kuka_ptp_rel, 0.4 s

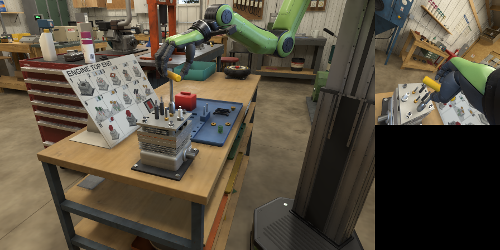R joints 18 0 97 -58 1, 636 -159 1094, 34 0 -94, 94 -1 34, 37, tips 15 21 124, 21 73 125, 4 73 125, -12 74 121. Torso joints 924. Base. Camera 933 447 1240, -45 -79 -42, -87 50 -1

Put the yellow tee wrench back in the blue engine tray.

PTP_REL {A1 -6.27, A2 -0.33, A3 0.50, A4 18.15, A5 -0.36}
GRIP(37.2)
